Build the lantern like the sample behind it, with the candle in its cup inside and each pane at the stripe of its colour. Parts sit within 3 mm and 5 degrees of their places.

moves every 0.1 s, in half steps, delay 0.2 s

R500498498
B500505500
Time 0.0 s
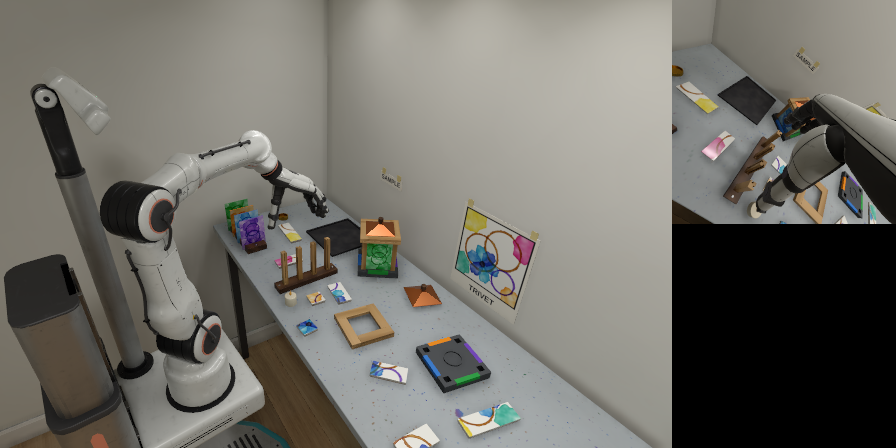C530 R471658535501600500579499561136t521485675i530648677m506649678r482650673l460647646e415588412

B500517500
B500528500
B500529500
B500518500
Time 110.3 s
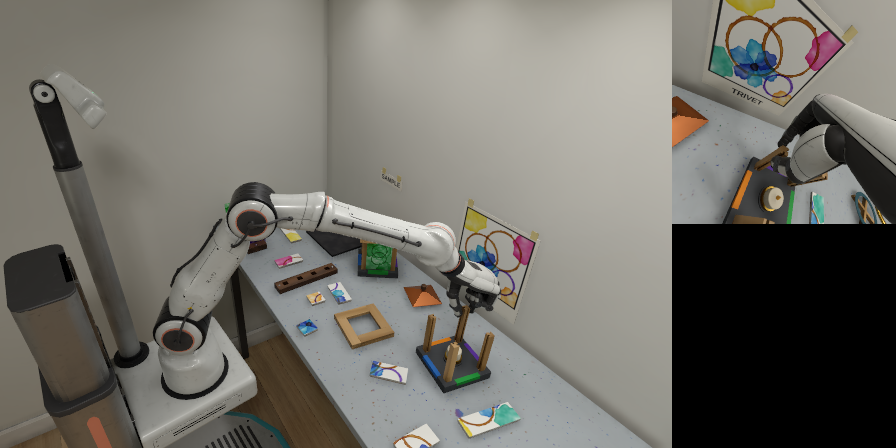C530 R594688463506600501595495530007t522546677i523586678m509563595r486559585l469557577e460601438

R496454499m500500503r500500503l501500502
R498466502m500500503r500500503
R498482500m500500503r500500503l500499502
R498494500m499500503r500499502
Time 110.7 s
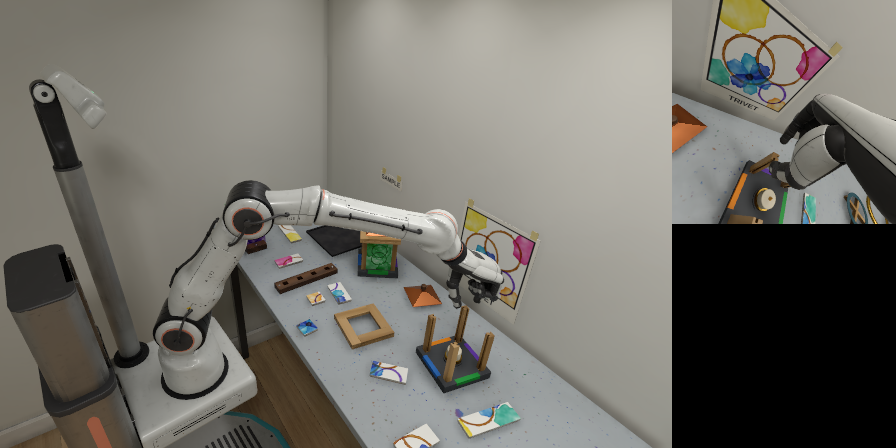C530 R594678463506600501595494529022t521536677i522597678m509562601r486558590l469557582e458600438

R498496500502500500500r500499502
Rm500500502l501499501
hold
Rm500500501
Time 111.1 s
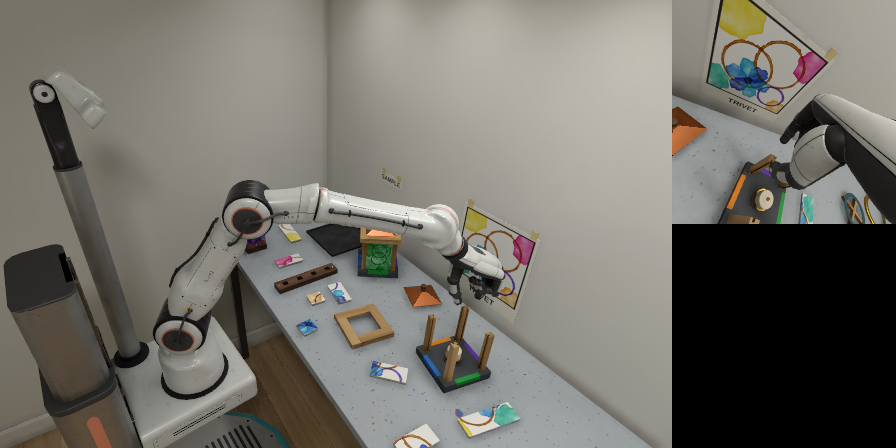C530 R594676463505600501595494529023t521536677i522597678m509562604r486557593l469556584e458600438

Rt500499500i499502500m500500501
Rt500488502i501513502m499501516
Rt500470503i501531503m498515545
Rt500460500i507541500m497553565
Rt500462496i507531497m499581552
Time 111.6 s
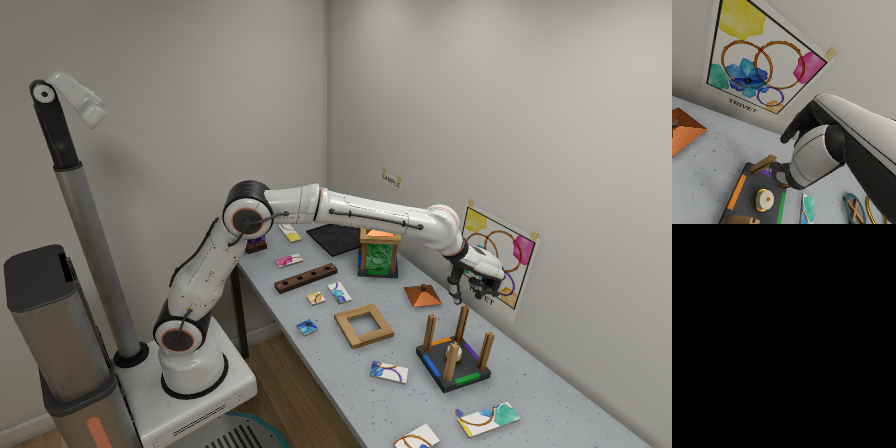C530 R594676463505600501595495529027t521533677i522602679m509561609r486557594l470555585e458600438

Ri509520496m502569525
Ri506509498m503533503
Rm502512499
hold
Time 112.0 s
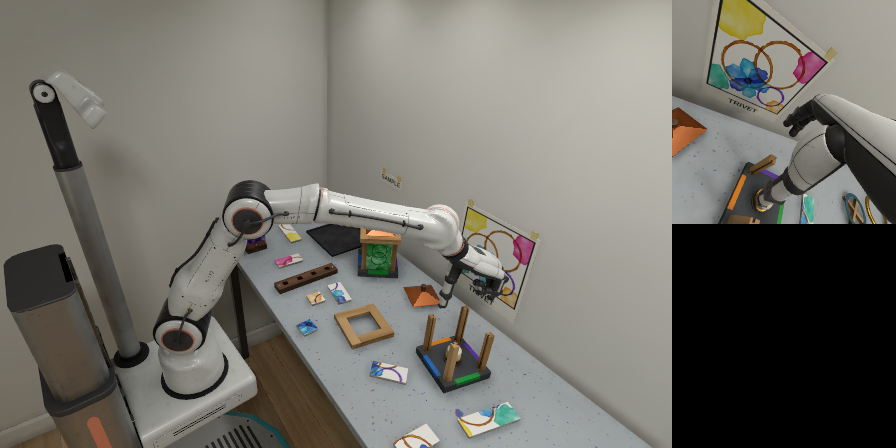C530 R594676463505600501595495529132t521488676i530644678m507637679r486557594l470555585e458600438

hold
hold
hold
R475498518500494500500t500511501i500493501m500494500
R448498540498486500500t500516501i500487501m500488500
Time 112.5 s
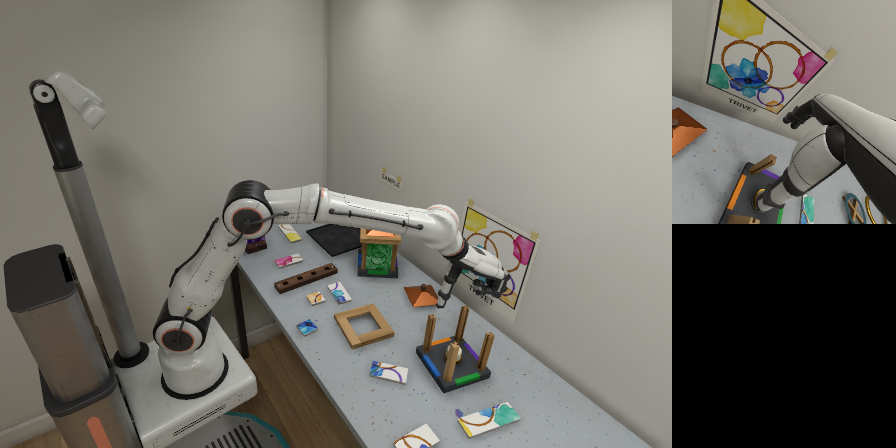C530 R594676463505600501595495529136t521485675i533648677m509649678r486557594l470555585e458600438

R427496558498482500500t500516501i500487500m500487500
R417498567500478500500t500513500i500489499m500487500
R413498570500476502500t500513500i500489500m500487500
R413498570500476502500t500514500i500487500m500488500
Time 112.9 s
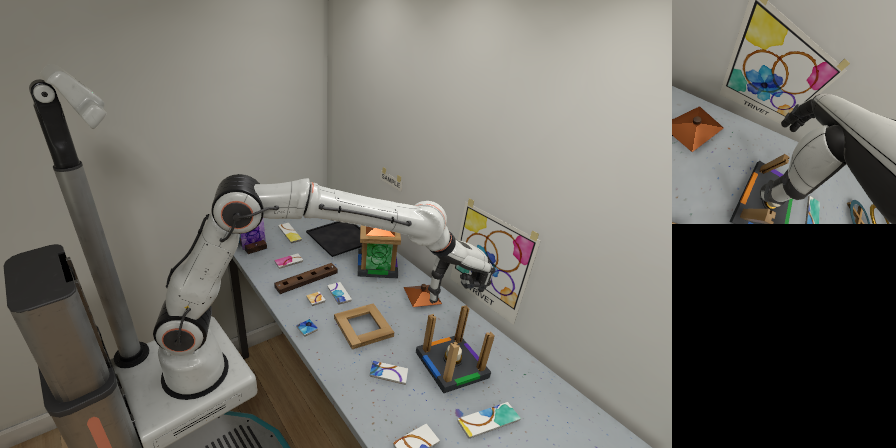C530 R585676471506600501592494538115t521500676i533635678m509638678r486557594l470555585e451597439

R410498572500478502500t500513500i500487500m500488500
R413498570500478502500t500511500i500488500m500488500
R415498568499476504500t500510500i500488500m500488500
R413498570499476504500t500508500i500488500m500488500
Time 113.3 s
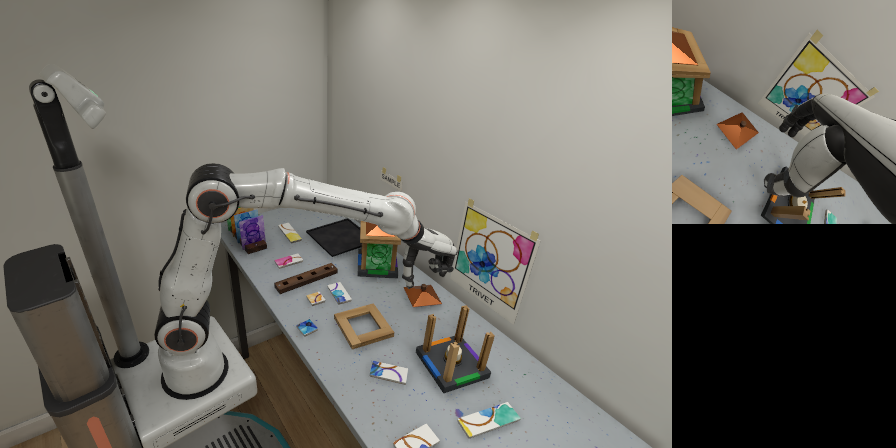C530 R566676487506600501584495553084t521516677i533620678m509622678r486557594l470555585e438592440

R413498570502476502500t500508500i500488500m500488500
R415498568502476502500t500508500i500488500m500489500
R415498568499478504500t500509500i500488500m500489500
R415498568499478504500t500509500i500488500m500488500
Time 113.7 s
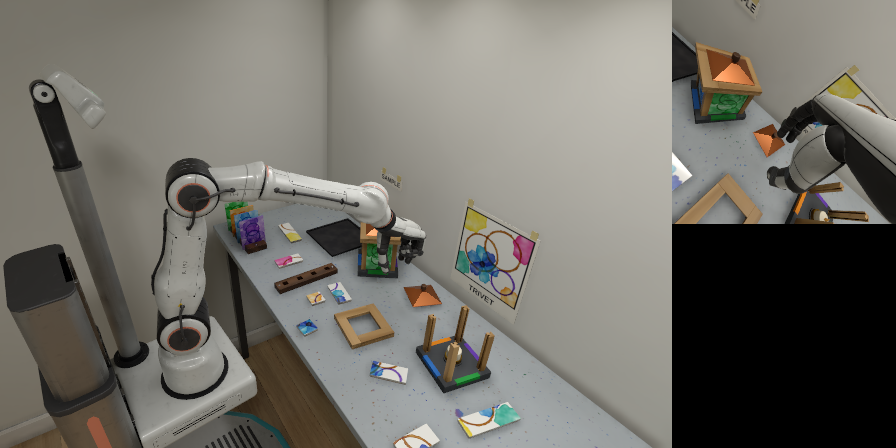C530 R547676502506600501574495568057t521527677i533605678m509606678r486557594l470555585e428589440

R412498572502476502500t500510500i500488500m500488500
R415498570502476502500t500510500i500495500m500489500
R413500570501476504500t500510500i500495500m500495500
R415498570501476504500t500503500m500497500
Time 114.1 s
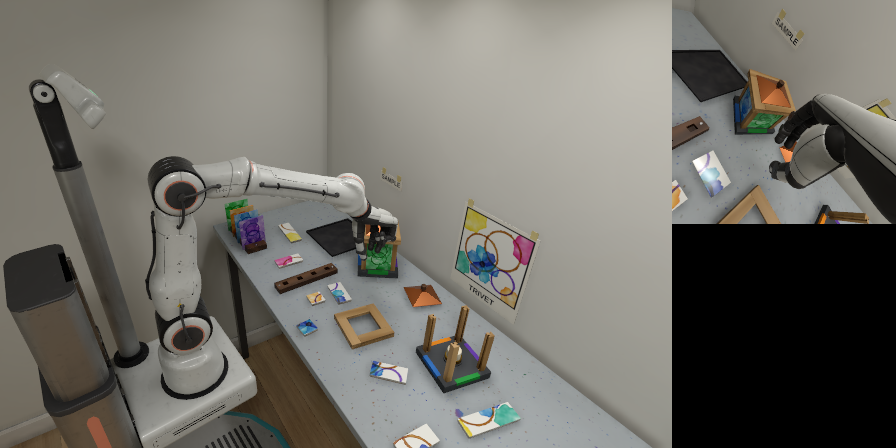C530 R528676518505600500561497579031t521538677i533589678m509591678r486557594l470555585e421588439

R415498568500478502500t500503500
R415498568502478502500t500504499i500498499m500497499r500500499
R415498568502476502500t500502500i501500500m500499500r499500500
R415498570502476502500i500501500
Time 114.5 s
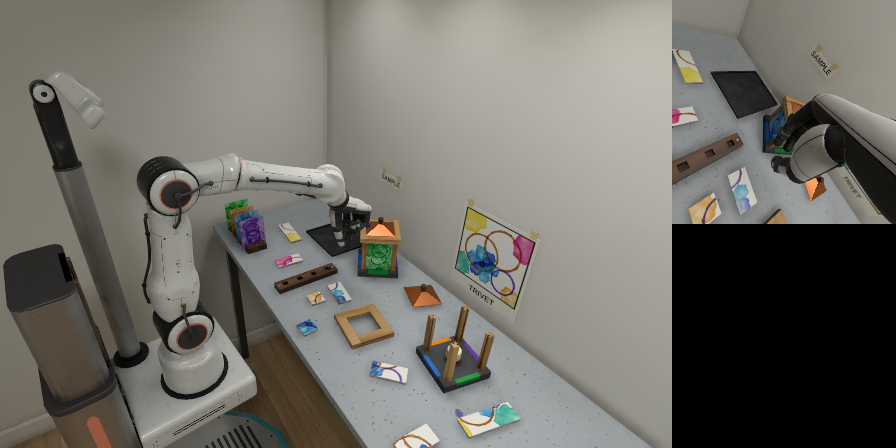C530 R509676533504600500546498589018t521546677i533584678m509585678r486557594l470555585e418588438

R415498570502476502500
R415498570502478502500
R415498570502478502500
R415498568501478504500
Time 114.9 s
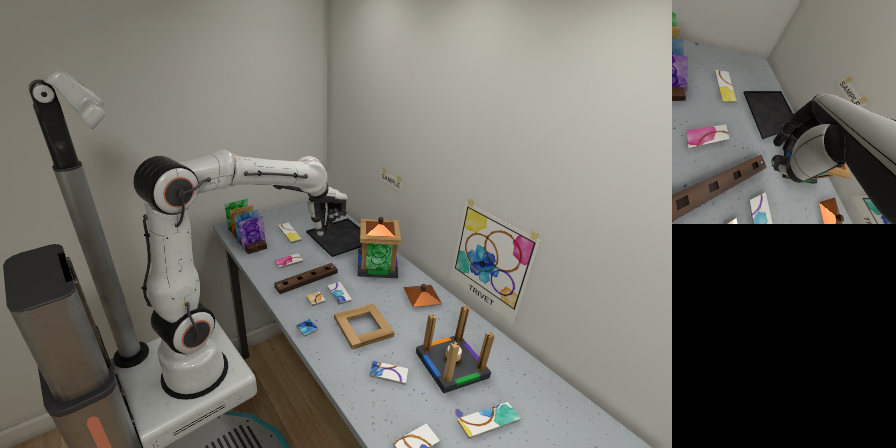C530 R491676549504600500529499596015t521548677i534585678m509584678r485557594l470555585e417588440

R417498569501476504500
R417498569502476502500
R417498569502478502500
R415498570502478502500
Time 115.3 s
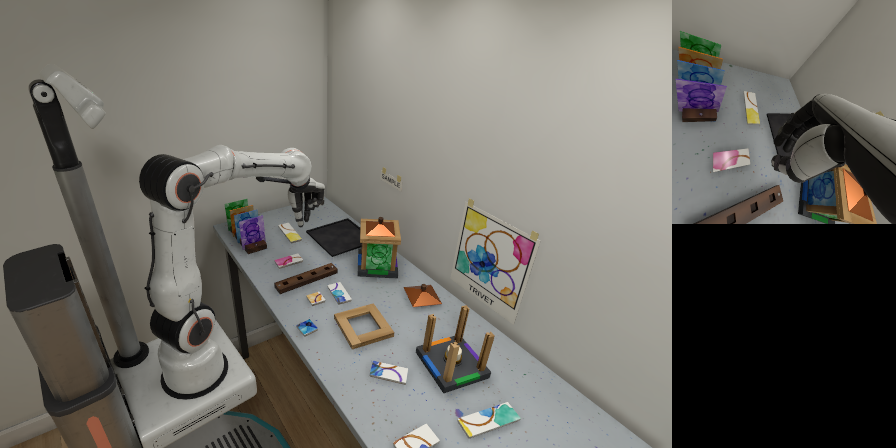C530 R472676564503600500512500599015t521548677i533585678m509584678r485557594l470555585e419588445

R415498570502476502500
R417498569502478502500
R415498568504478503500
R415498570504476503500
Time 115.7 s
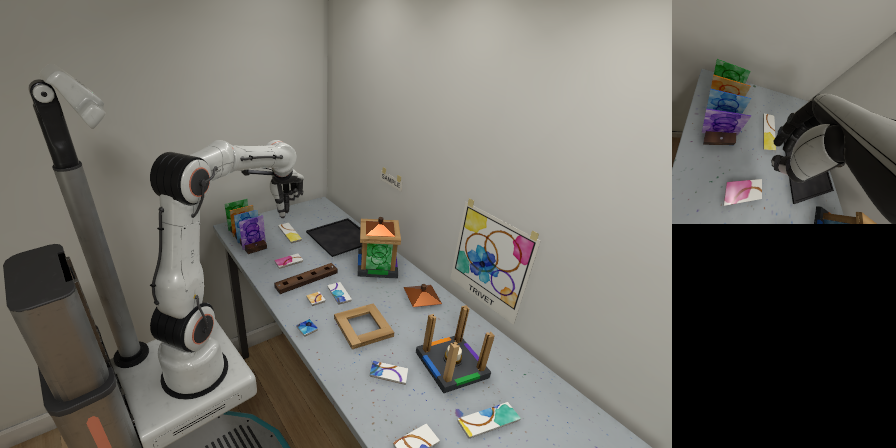C530 R453676580503600500495500600015t521548677i533585678m509584678r485557594l470555585e420590454

R415498570502476502500
R417498569501478504500
R415498570501478504500
R415498570504478503500
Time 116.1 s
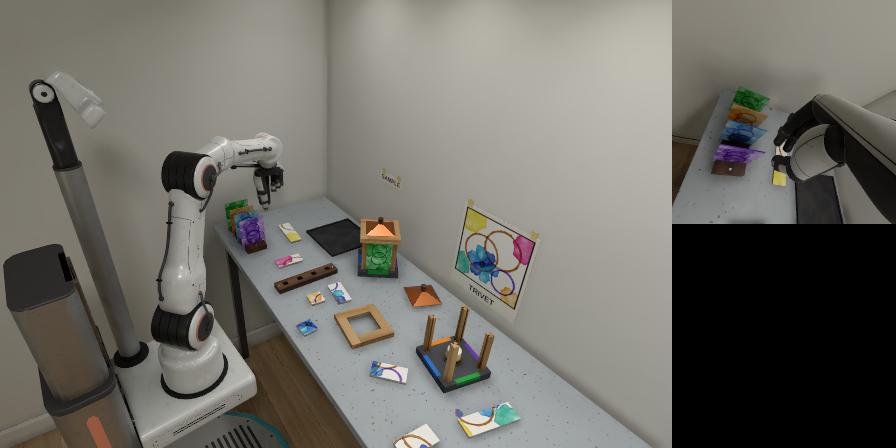C530 R434676596503600500477501597015t521548677i533585678m509584678r485557594l470555585e420594466

R415502570504478503500
R419506567502478502500
R426516562502478502500
R434526555504480503500
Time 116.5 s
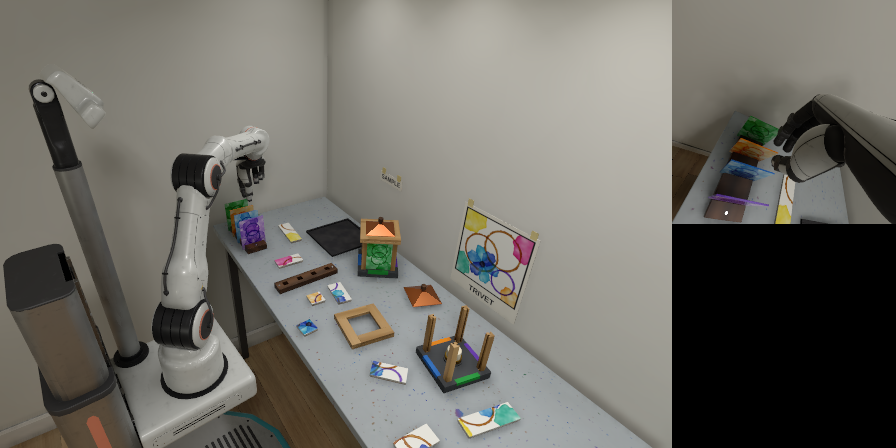C530 R415676611502600500461501592015t521548677i533585678m509584678r485557594l470555585e418601481

R460528534504486503500
R481526515504492503500
R495514503
R500504500
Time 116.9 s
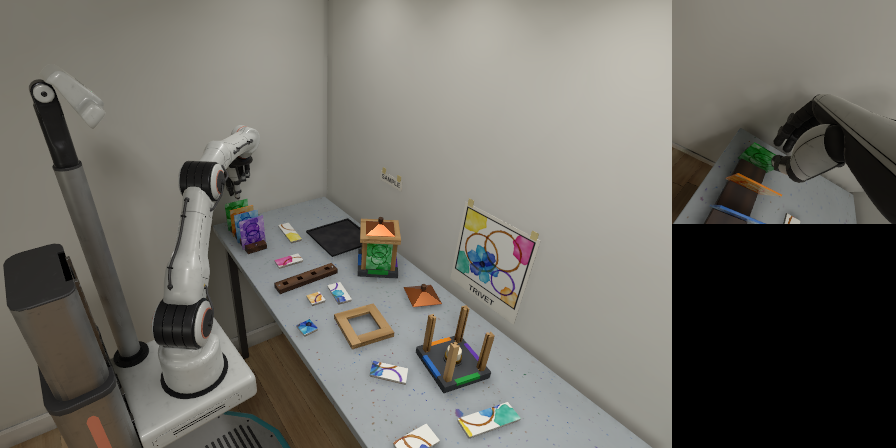C530 R402682623502600500448501585015t521548677i533585678m509584678r485557594l470555585e416611494

hold
R500498498500500500500
hold
hold
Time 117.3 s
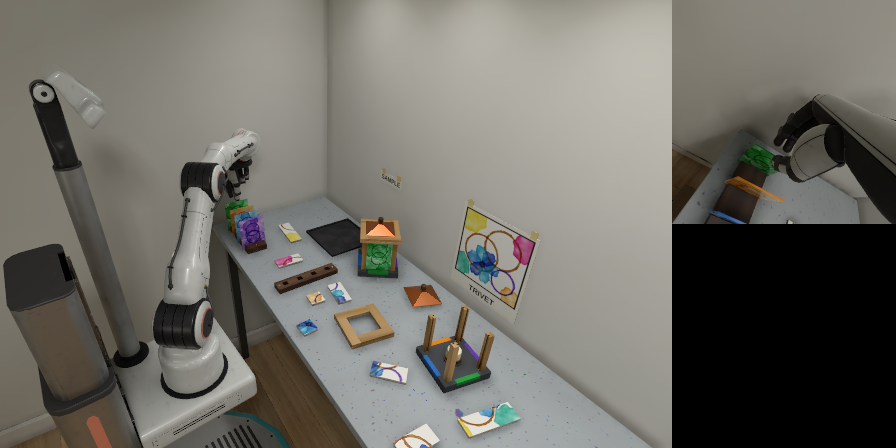C530 R401684624501600501447499585015t521548677i533585678m509584678r485557594l470555585e416611494

hold
hold
R501498496
R503498494
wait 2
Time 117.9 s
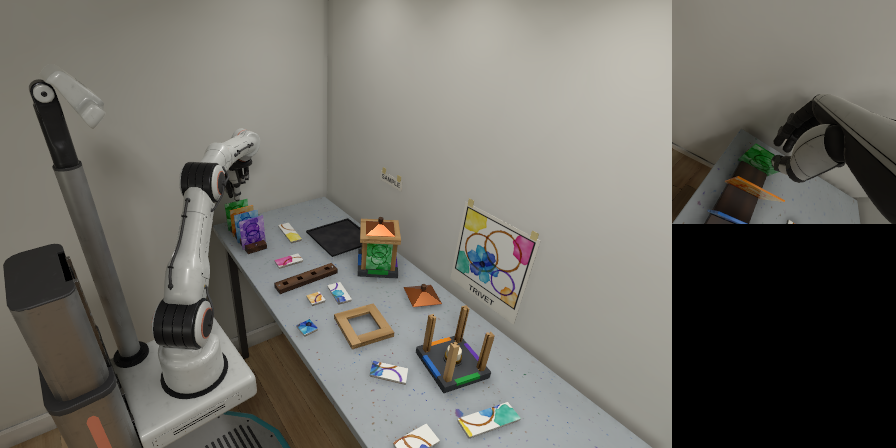C530 R401684623501600501447500585015t521548677i533585678m509584678r485557594l470555585e416611494

hold
R498518498
R498536498t500503500i500498500m500498500
R498540498t500505500i500495500m500495500
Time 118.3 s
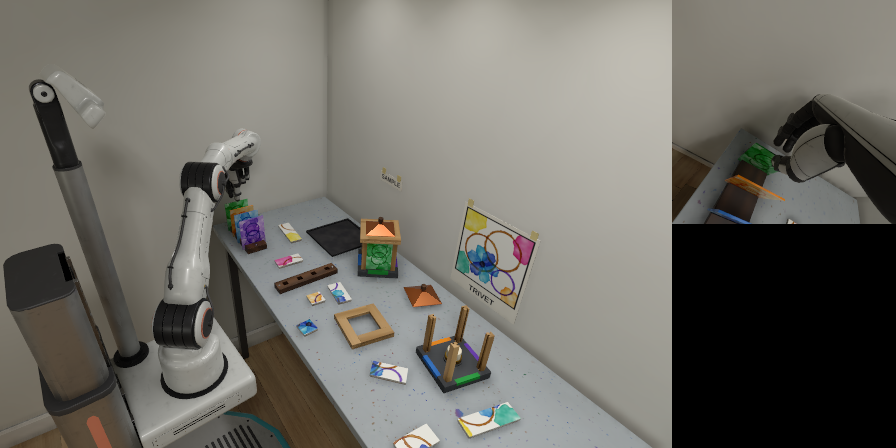C530 R401684623501600501447499585015t521548677i533585678m509584678r485557594l470555585e416611494

R501528496t500505500
R501514496t500505500i500495500m500495500
Rt500505500i500495500m500495500
Rt500505500i500495500m500495500
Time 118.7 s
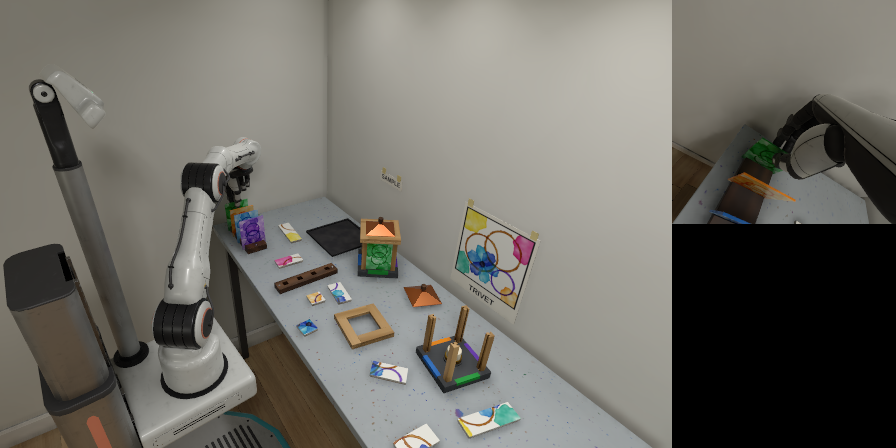C530 R401692623501600501447500585006t521553677i533580678m509580678r485557594l470555585e416612495

Rt500500499i500495500m500499500
Rt500505498i500498499m500498499r500500499l500501499
Rt501512496i499497498m500496497r501500496l501501497
Rt502517494i498496497m500494496l501501496
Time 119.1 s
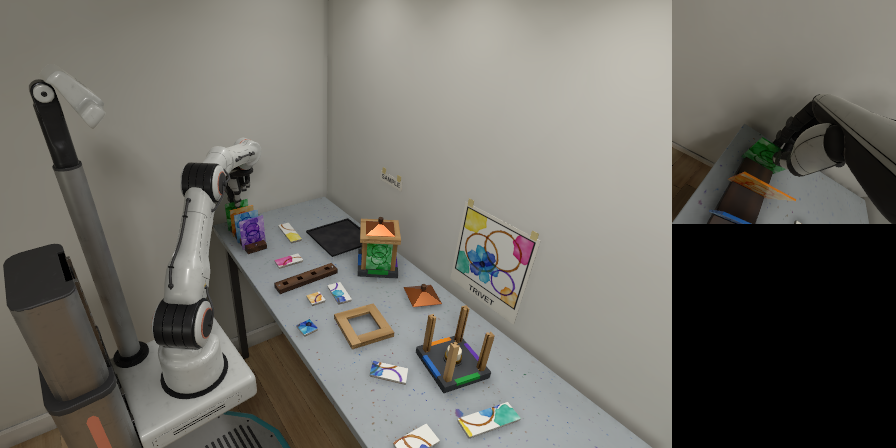C530 R401692623501600501447500585001t521554677i534576679m509577678r485557594l470555584e416612495

Rt502515495i498494498r500500496l501501496
R500492498m499493497r500500496l501501496
R500474498t501513496i499493498r500500496
R500452498i499493497r500501496l500501497
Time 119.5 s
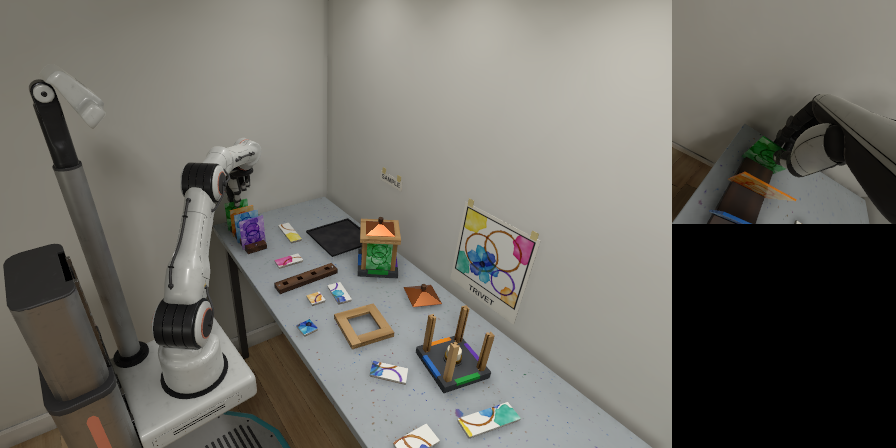C530 R401692623501600501447500585000t522557676i533577678m509577677r486557589l470557580e416612495

R501424496500510500500r500501496l500501497
R503404494500520500500
R506390489500528500500r499501496l500501497
R515394482498532500500
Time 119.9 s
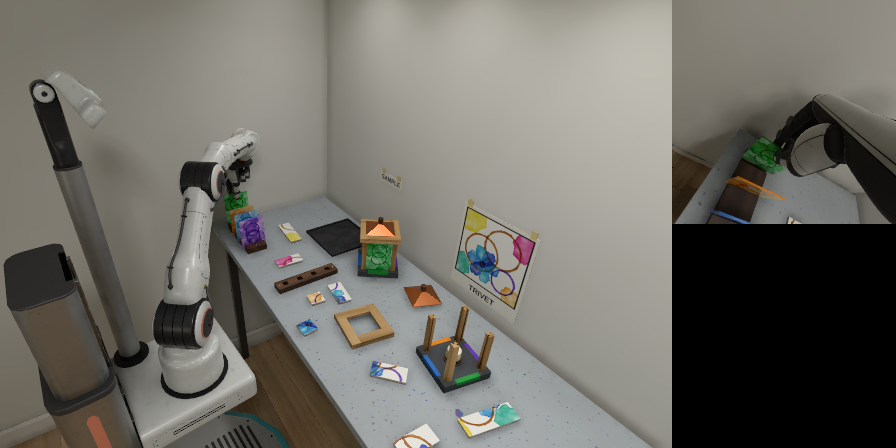C530 R402680623500600501451500587000t521557676i534576678m509576678r486558584l470558576e416611494

R525396472498534498500
R535400463500536498500r500502498l500501498
R545410451500536498500
R555424441498536498500
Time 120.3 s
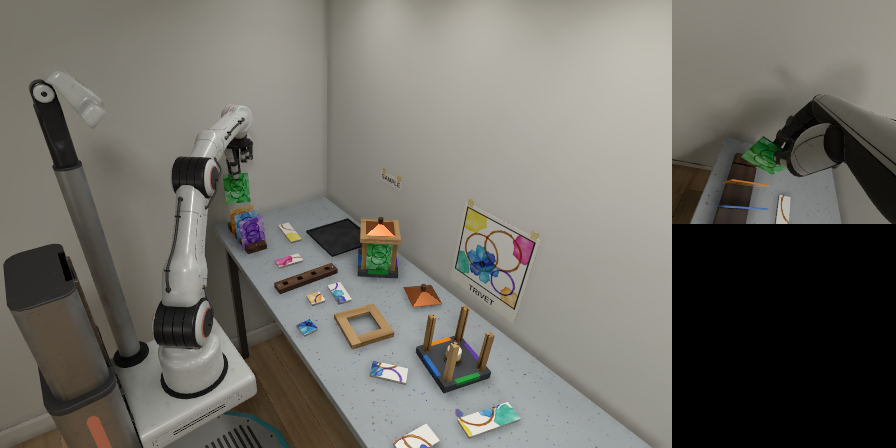C530 R406657619500600501474500597000t521557676i534576678m509576678r486558581l469559573e415604486

R564438434498534498500r499502499
R569452429498534498500
R572468423496534497500
R575478422496536497500
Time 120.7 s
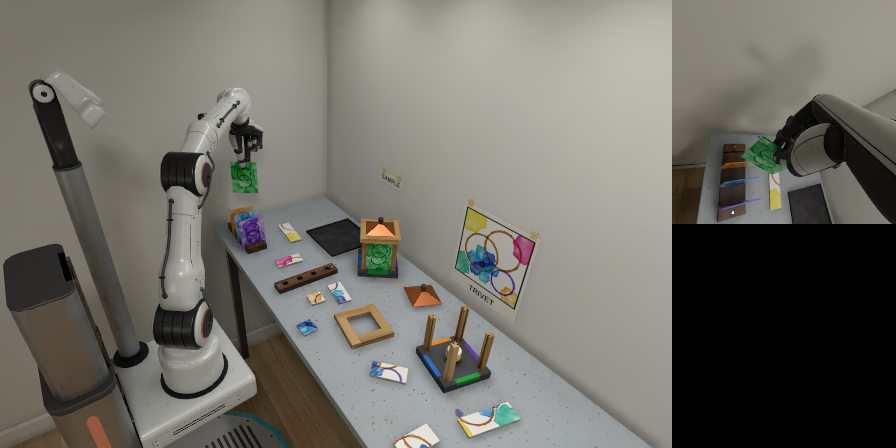C530 R418642606500600501501499600000t521557676i534576678m509576678r486561579l469560572e415596472

R579486420496536497500
R579490420496534497500
R577494420496534497500
R577496420496534497500
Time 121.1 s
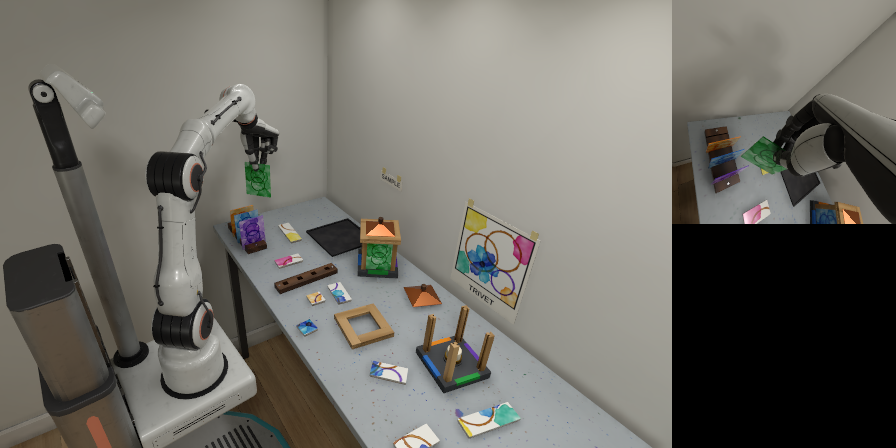C530 R435637589501600500529499596000t521557676i534576678m509576678r485561579l469560572e415590457

R577498420496534497500
R579500420496536497500
R579500418496536497500
R577500420496534497500
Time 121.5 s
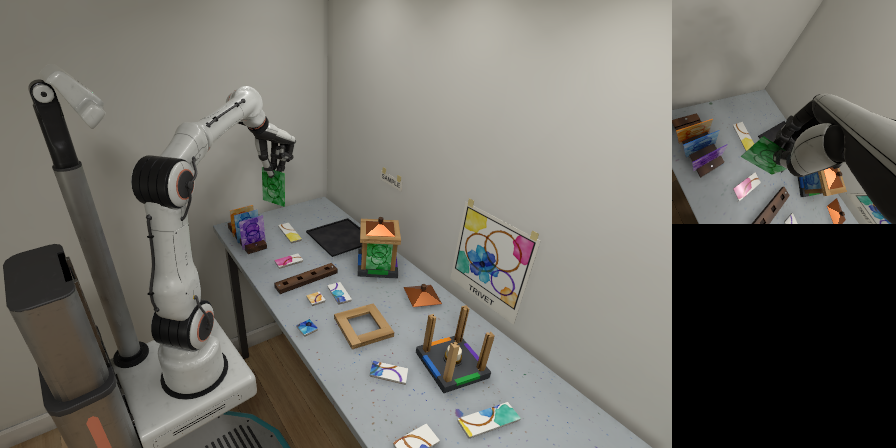C530 R452636572501600500553500585000t521557676i534576678m509576678r485561579l469560572e414588443

R579502418496536497500
R579504420496536497500
R578504422494534497500
R579504420494534497500
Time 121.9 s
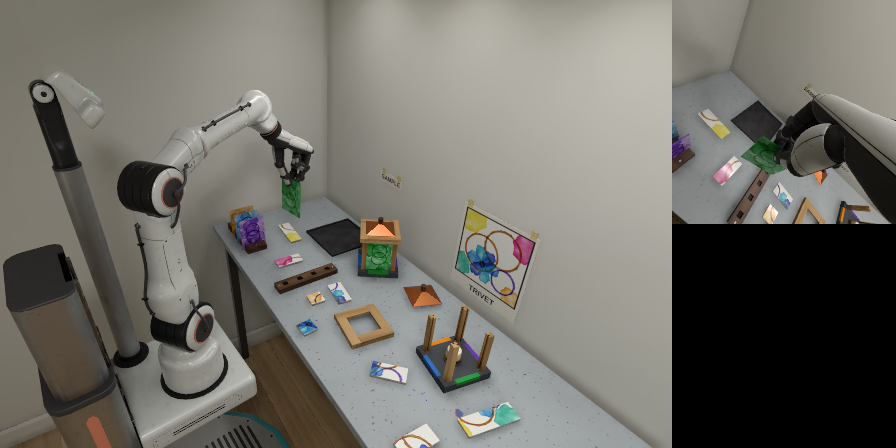C530 R469637555501600500574500567000t521557676i534576678m509576678r485561579l469560572e412587434

R579504420496536497500
R577506418496536497500
R579506420497534495500
R579506420496536497500
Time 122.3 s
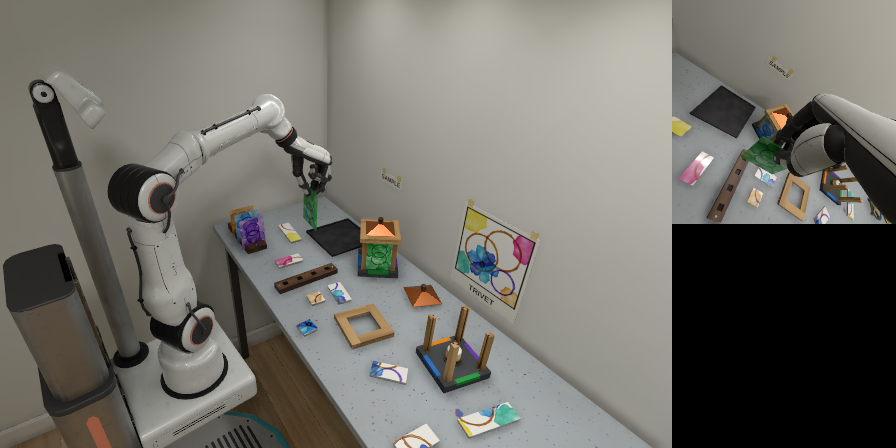C530 R486637538501600499589500545000t521557676i534576678m509576678r485561579l469560572e410588430

R577506420496536497500
R579506418496536497500
R579508418496536497500
R579508420496536497500
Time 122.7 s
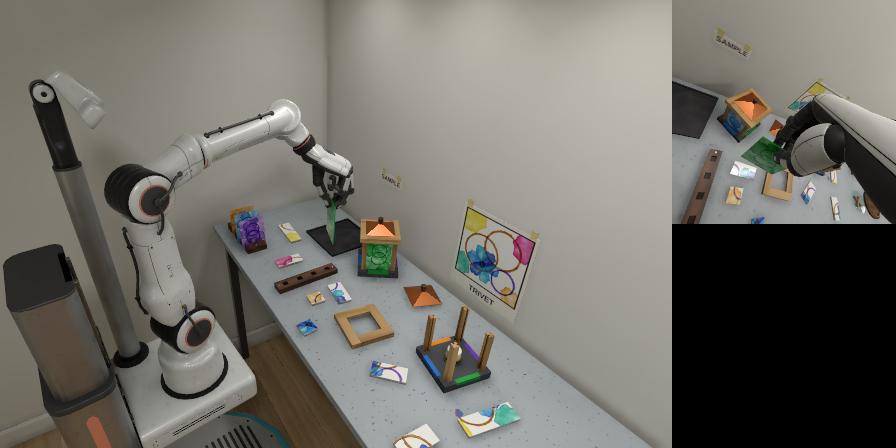C530 R503638521501600498598499520000t521557676i534576678m509576678r485561579l469560572e408588429

R578508422496536497500
R579508420496536497500
R579510418496536497500
R579508420497534495500
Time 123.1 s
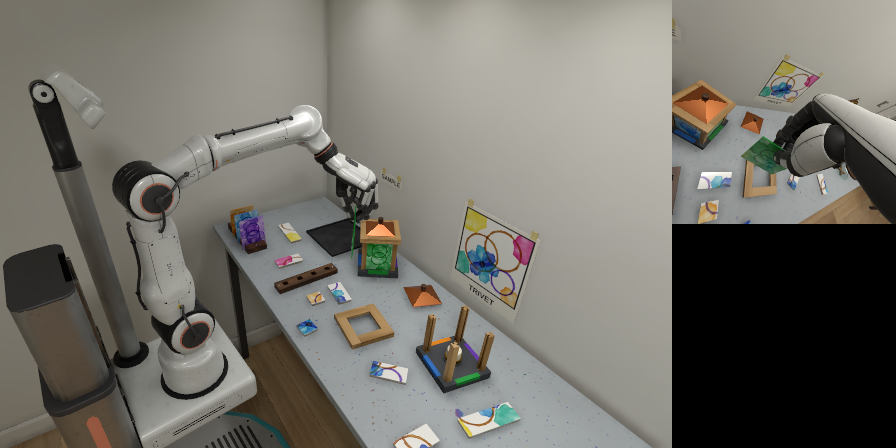C530 R520639504501600497600498493000t521557676i534576678m509576678r485561579l469560572e410587432

R577510422496534497500
R579508418496536497500
R577510422496536497500
R577508420496536497500
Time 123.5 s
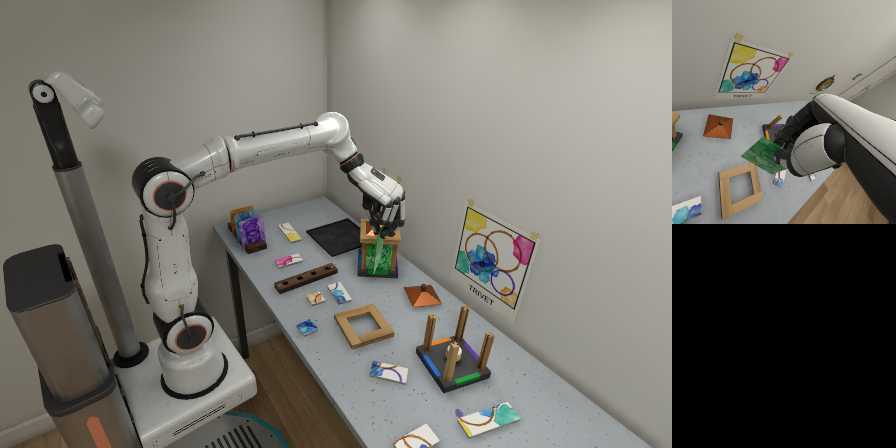C530 R535641489502600497595497470000t521557676i534576678m509576678r485561579l469560572e416588437

R579510420496536497500
R577510422497534495500
R577508422497534495500
R577508420498536498500
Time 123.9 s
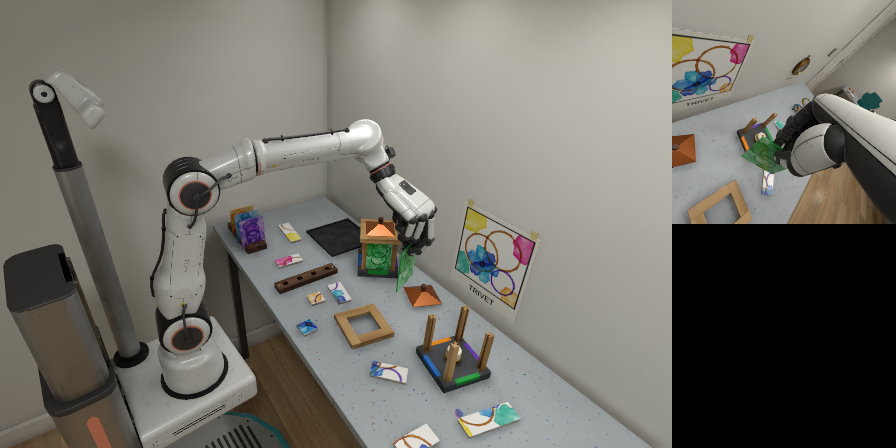C530 R554643469502600495582496442000t521557676i534576678m509576678r485561579l469560572e428589442

R577510420498536498500
R577510420496536497500
R577510422497536495500
R576514424499534496500
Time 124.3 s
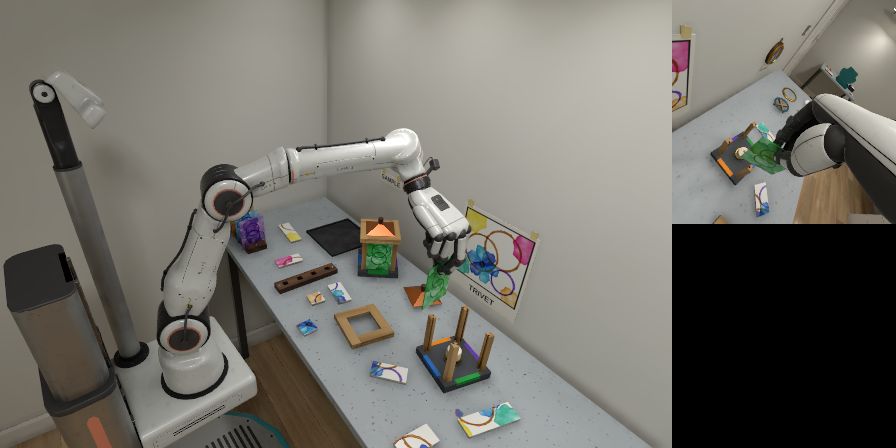C530 R571644452502600495563495422000t521557676i534576678m509576678r485561579l469560572e445594445

R567524430498532498500
R555532443498528498500
R535534463498520498500
R515528482498514498500
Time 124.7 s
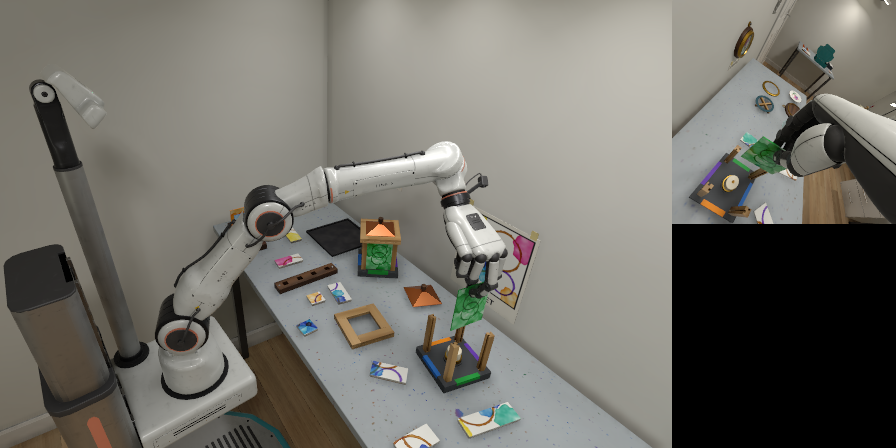C530 R587649436502600494541494409000t521557676i534576678m509576678r485561579l469560572e466607447

R503514494
hold
hold
hold
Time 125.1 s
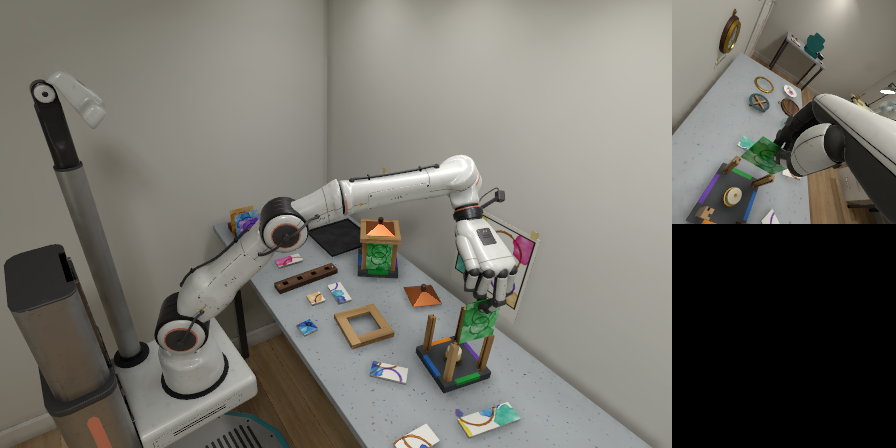C530 R591654432502600493533493406000t521557676i534576678m509576678r485561579l469560572e474614447

hold
hold
R495498503
hold
hold
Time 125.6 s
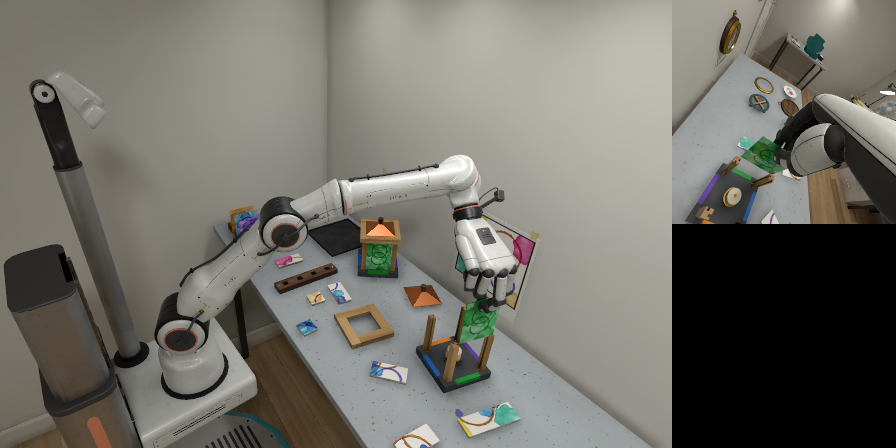C530 R591654432502600493533493406000t521557676i534576678m509576678r485561579l469560572e474614447

hold
R496500499
R496502499502498500500
R496502499
R498502500502498502500
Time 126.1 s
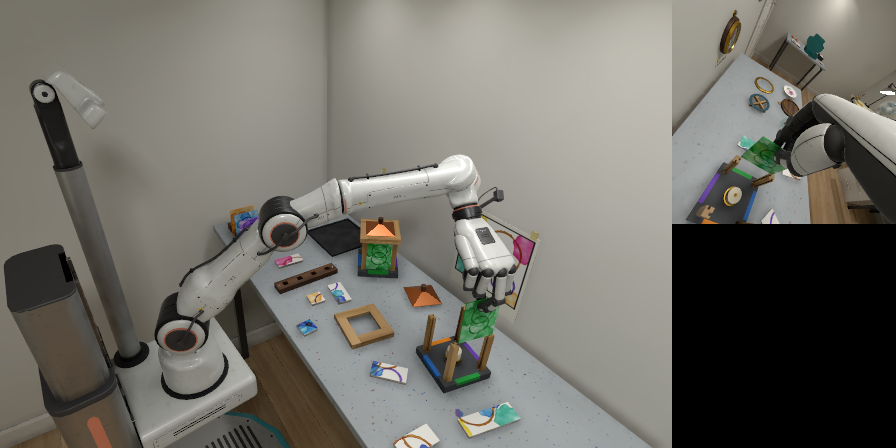C530 R590654433502600493533493406000t521557676i534576678m509576678r485561579l469560572e474613447

R498504500502498502500
R498506500
R496506499
R496506499
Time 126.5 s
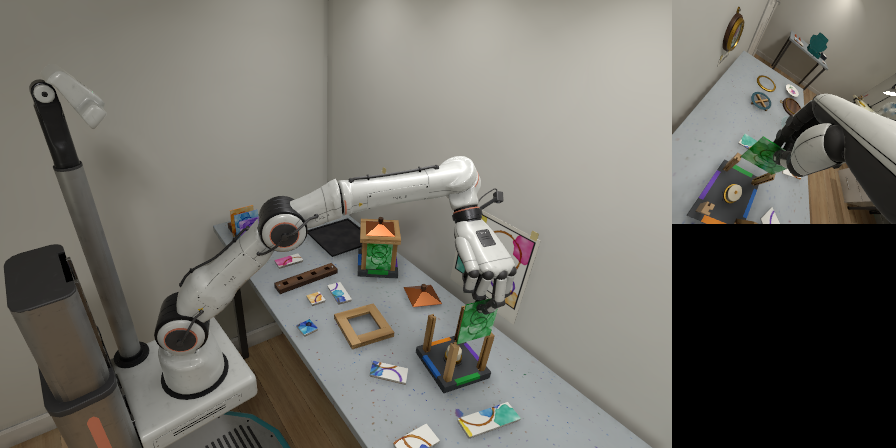C530 R590655433501600494534494406000t521557676i534576678m509576678r485561579l469560572e474613446

R496508499
R498508500
hold
R498500500
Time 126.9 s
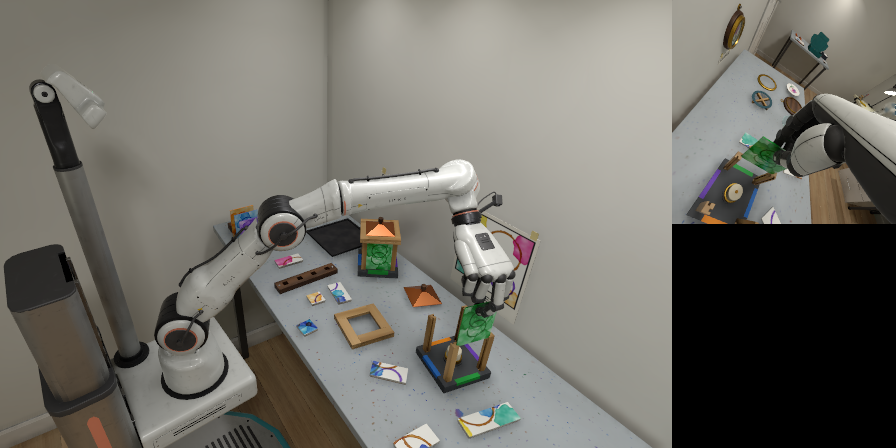C530 R590658433501600495535495406000t521557676i534576678m509576678r485561579l469560572e473612446

hold
hold
hold
R496514499t502513496m499492496
R496536499
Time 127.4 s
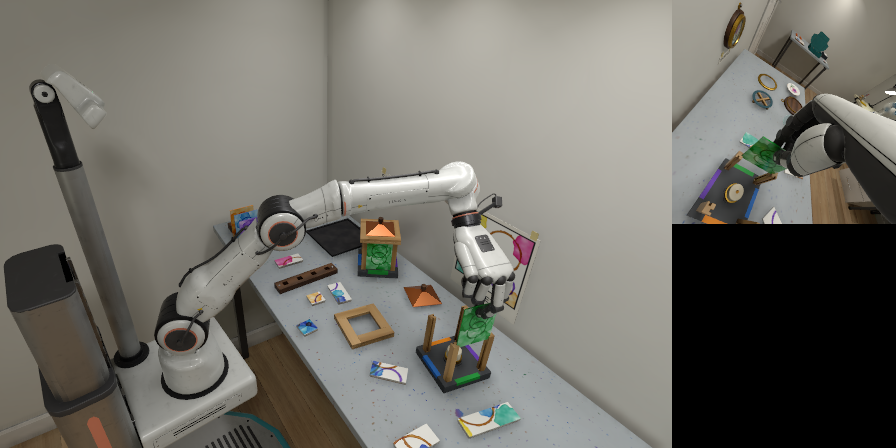C530 R590659433501600495535495406000t521557676i534576678m509576678r485561579l469560572e473612446

R498562500
R498580500
R496586499
R496576499
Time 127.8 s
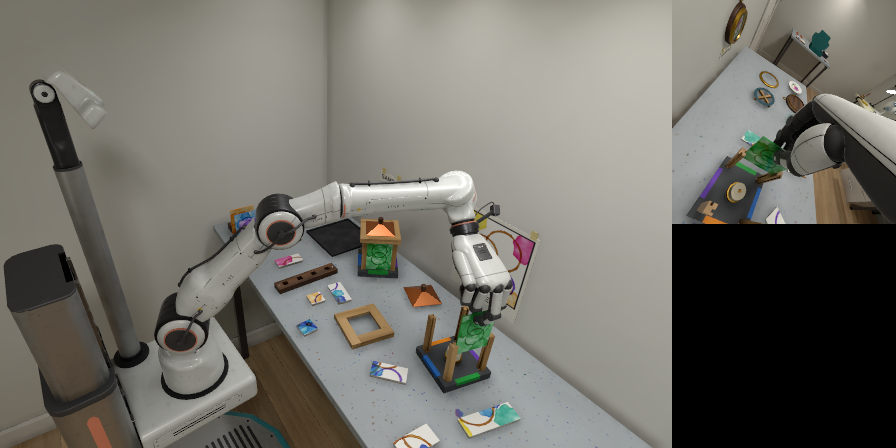C530 R590666433501600495535495406000t521557676i534576678m508576678r485561579l469560572e472611446

R498552500
R498536502
R496522499
R496516499t502510496i499495498m500494497
